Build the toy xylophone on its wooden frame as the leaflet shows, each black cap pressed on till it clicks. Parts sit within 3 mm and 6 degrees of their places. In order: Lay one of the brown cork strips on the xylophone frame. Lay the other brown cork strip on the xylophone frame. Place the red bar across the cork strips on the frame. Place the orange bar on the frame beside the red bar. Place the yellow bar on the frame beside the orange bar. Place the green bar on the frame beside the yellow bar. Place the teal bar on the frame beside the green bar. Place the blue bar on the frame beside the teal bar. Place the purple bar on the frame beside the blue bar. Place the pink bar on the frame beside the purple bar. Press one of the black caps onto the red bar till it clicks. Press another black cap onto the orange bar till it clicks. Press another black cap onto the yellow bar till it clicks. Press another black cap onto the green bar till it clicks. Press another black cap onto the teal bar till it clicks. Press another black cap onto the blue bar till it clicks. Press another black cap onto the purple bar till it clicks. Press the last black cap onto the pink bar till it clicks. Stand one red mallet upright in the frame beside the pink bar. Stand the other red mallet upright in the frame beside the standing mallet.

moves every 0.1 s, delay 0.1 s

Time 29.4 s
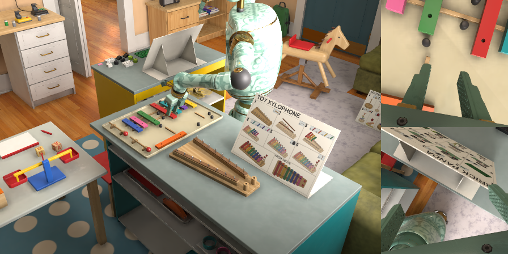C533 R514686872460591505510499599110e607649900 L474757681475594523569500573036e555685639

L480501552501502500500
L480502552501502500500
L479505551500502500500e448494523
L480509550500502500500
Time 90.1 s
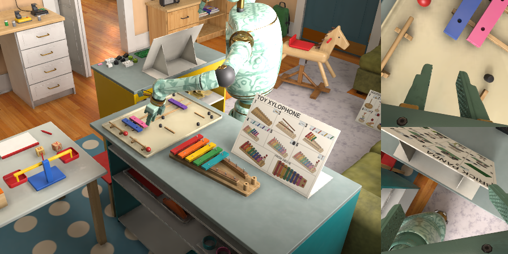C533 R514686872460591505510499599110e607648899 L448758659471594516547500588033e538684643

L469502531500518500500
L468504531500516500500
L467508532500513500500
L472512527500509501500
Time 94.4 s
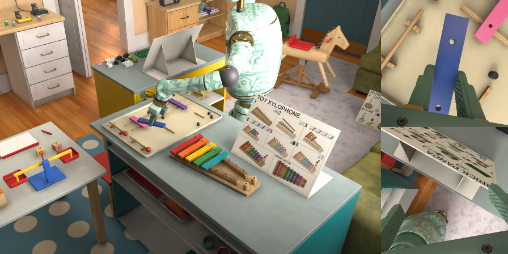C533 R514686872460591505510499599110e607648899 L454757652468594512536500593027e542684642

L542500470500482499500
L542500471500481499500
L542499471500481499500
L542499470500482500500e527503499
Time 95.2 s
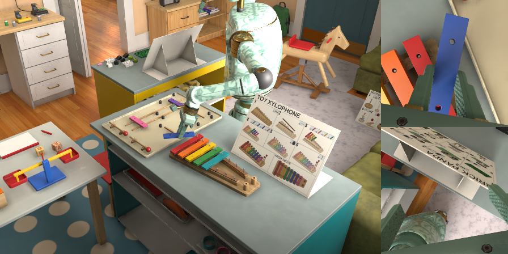C533 R514686872460591505510499599110e607648899 L488756625466594494482500598027e578685640

L541499471500481500500
L542499471500481500500
L543499470500482500500e508504503
L542499470500482500500e507506503
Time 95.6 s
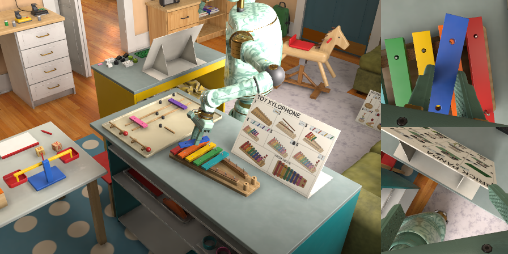C533 R514686872460591505510499599110e607648899 L505756611469594485456500590027e591684643

L542499471500482500500e504505502
L543500471500482499500e500503500
L543501471500485500500e498505499
L541502472500489500500e496506498
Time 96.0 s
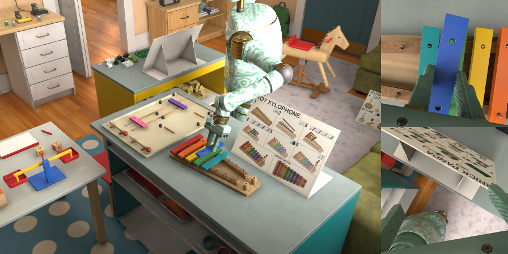C533 R514686872460591505510499599110e607648899 L523755597474594478435500576027e601684648

L532505479e492508496
L522506487500498500500
L512504494
L505502500
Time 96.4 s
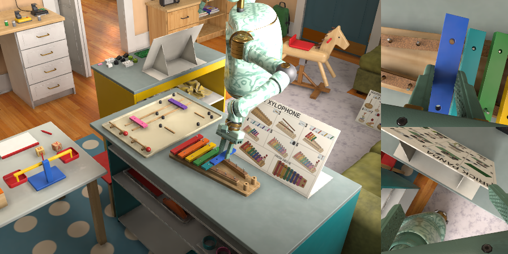C533 R514686872460591505510499599110e607648899 L534757588476594476429500571027e605685650

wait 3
L501501503
L501501504
L501501504
hold
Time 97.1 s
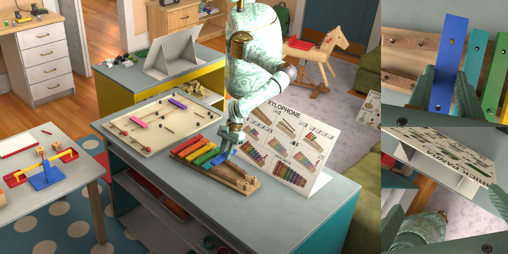C533 R514686872460591505510499599110e607648899 L534757588476594476429500571027e605685650

hold
L501506504
L501512505500500499500
L501513504
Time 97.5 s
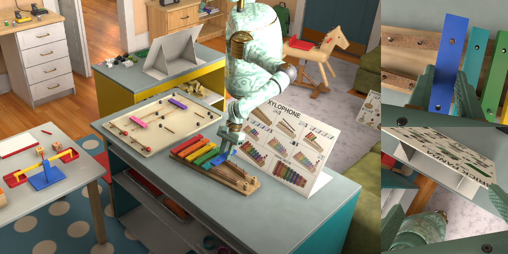C533 R514686872460591505510499599110e607648899 L534758588476594476429500571027e605686650

L502512503
L502509503
L502508503
L502510503
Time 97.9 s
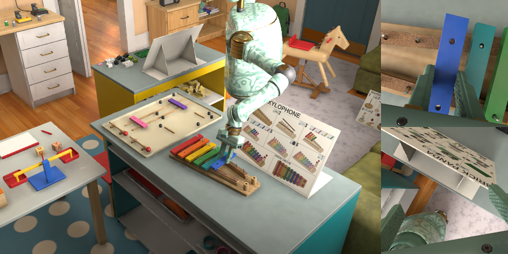C533 R514686872460591505510499599110e607648899 L534763589477594476429501571027e604687650

L501512503
L501512503
L502510504
L502506504
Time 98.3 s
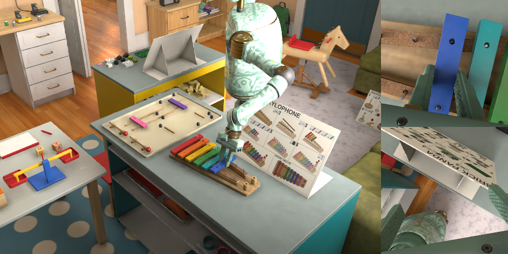C533 R514686872460591505510499599110e607648899 L534768589477594476429501571027e603688649

hold
hold
hold
L502501503501500500510
L502501503501500500509
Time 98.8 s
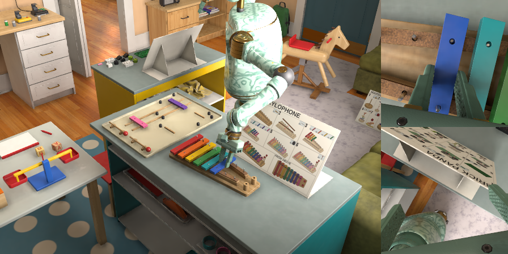C533 R514686872460591505510499599110e607648899 L534769589477594476429501571027e603689649

L501501503500500500500
hold
L502494504e483507491
L502482503e488502494
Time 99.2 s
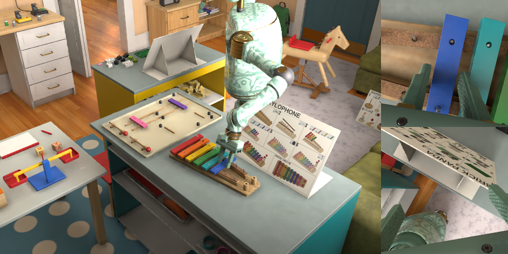C533 R514686872460591505510499599110e607648899 L534768589477594476429501571036e603689649

L497475511500501500500
L487476526501503500500
L479483539501507500500
L474491547501512499500
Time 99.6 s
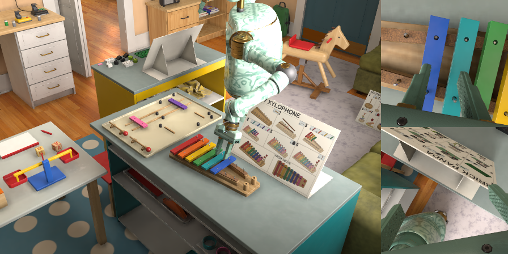C533 R514686872460591505510499599110e607648899 L531759595476594477432501573036e605685650

L472497550501515499500e479501488
L472500551502517498500e475504486
L472501551502519498500e473504485
L473501552502519498500e469503484
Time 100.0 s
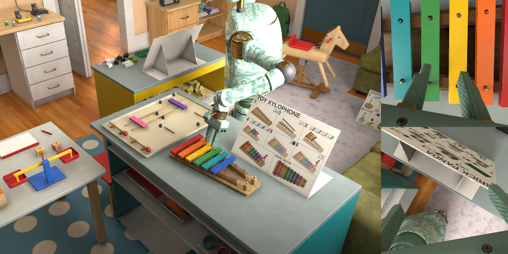C533 R514686872460591505510499599110e607648899 L519757615474595483450501586036e604683649

L474501552501519499500
L474502552501519499500
L475502552501519498500
L477501553501519498500e460504485
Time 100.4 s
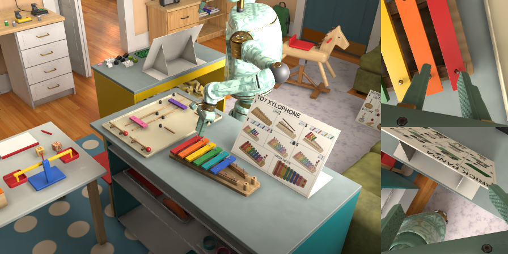C533 R514686872460591505510499599110e607648899 L509757633473596491472501596036e596682645

L479501554501518498500e458507487
L480501555501518498500
L481502555501519498500
R504501505 L483501555501519498500
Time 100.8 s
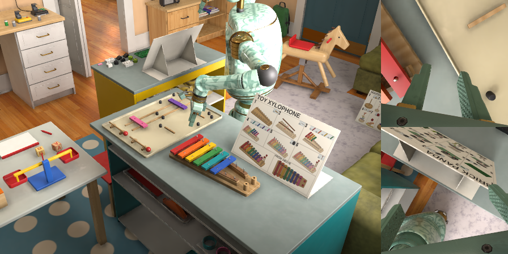C533 R514686872460591505510499599110e607649899 L498758658475597499502501600036e583683641

L484501556500519498500
L486501556500519498500
L487501556500519498500
L489502556500518498500
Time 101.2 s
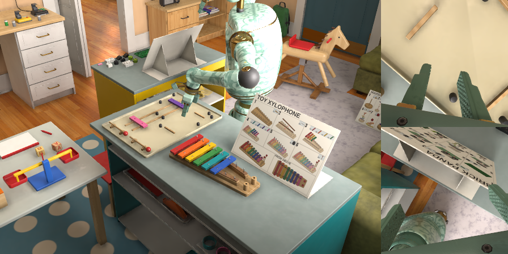C533 R514686872460591505510499599110e607649899 L491758681478597506529501596036e564684639

L490502557499518498500
L490501557499519498500e446503513
L491502557499519498500e447500517
L491503557499518498500
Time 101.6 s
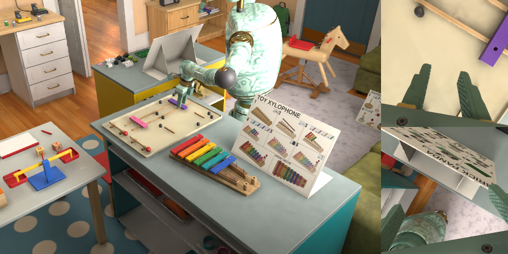C533 R514686872460591505510499599110e607648899 L486759704483598510554501584036e540686642

L492506556500516498500
L491509554500512499500
L493513544500508500500
L496517530500504500500
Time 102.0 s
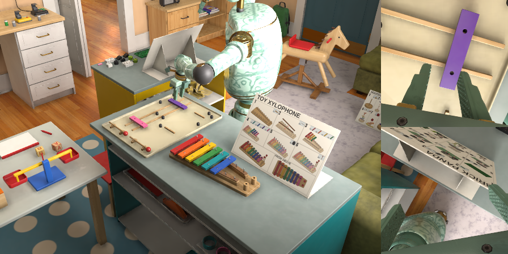C533 R514686872460591505510499599110e607648899 L482761723487599512569500572036e516688655

L499514516
L501508507
hold
hold
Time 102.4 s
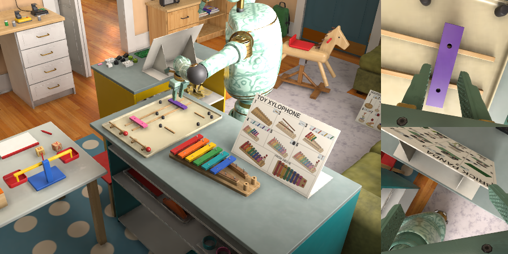C533 R514686872460591505510499599110e607648899 L481766731488599512571500570036e509691662

hold
L502506501500501500500
L503513501
L503518501500501499500
L502520501
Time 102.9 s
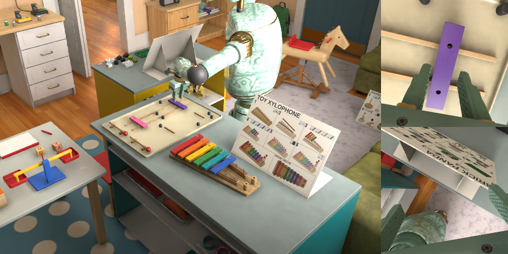C533 R514686872460591505510499599110e607648899 L481769731488598513572500569036e509692662

L502517501
L502513501500501500500
hold
hold
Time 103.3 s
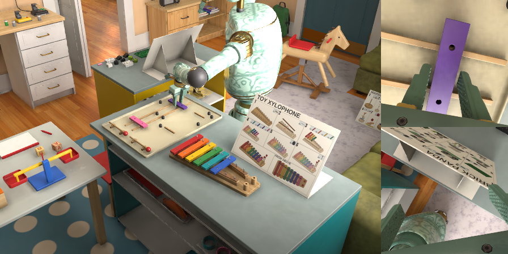C533 R514686872460591505510499599110e607648899 L481775731489599513573499569036e509696662

L502501502
L502501502500500500464
hold
hold
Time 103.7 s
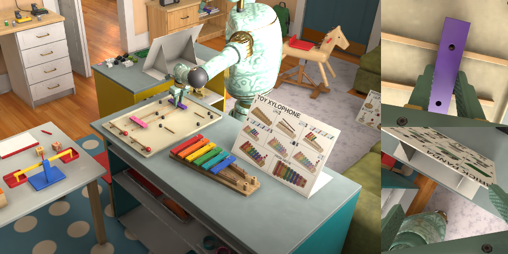C533 R514686872460591505510499599110e607648899 L481776731489598513573499568027e509696662

hold
L502494502
L502483502
L504472494500499500500
L507466482499497500500
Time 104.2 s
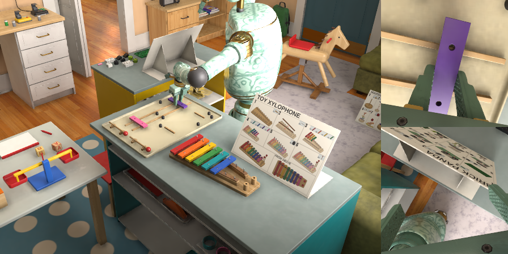C533 R514686872460591505510499599110e607648899 L481774731489598513573499569027e510694662

L510469468499493500500
L513478457500489499500
L514488451500485499500
L514494448499483499500
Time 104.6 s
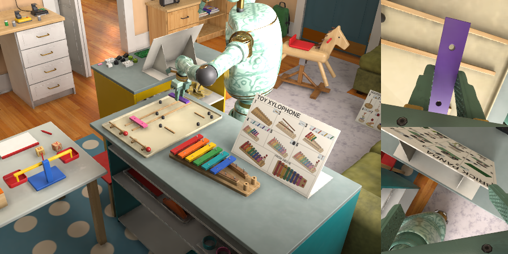C533 R514686872460591505510499599110e607648899 L484760718487598512566499575027e522688651

L514497448499483500500
L515499448499483500500
L516500447499483500500
L516500447500482500500
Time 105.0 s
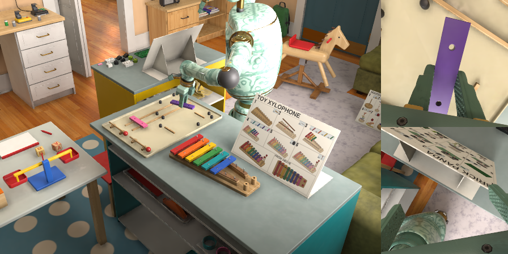C533 R514686872460591505510499599110e607648899 L489758695485598509546499589027e546686641

L516499448500482500500e548497496
L517499449499483499500e542500499
L518499449499483499500
L520499449500482500500
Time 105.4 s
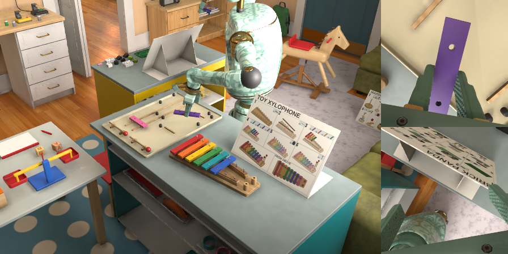C533 R514686872460591505510499599110e607648899 L495757673483598505522499598027e568684639

L521499449500482500500
L522499450499483500500e523500505
L523499451499483500500e518502505
L525499451499483500500e513501504
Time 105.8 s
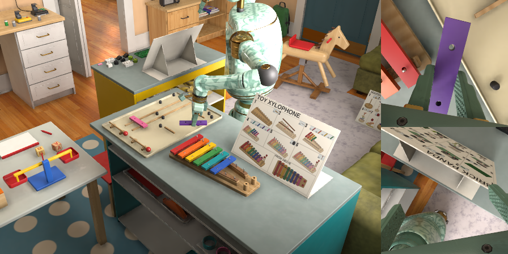C533 R514686872460591505510499599110e607648899 L503757650483598501496499600027e585683641

L526499452500483500500e508501503
L527499453500482500500e505503502
L528499453500482500500e502504501
L528498454499483500500e498504499
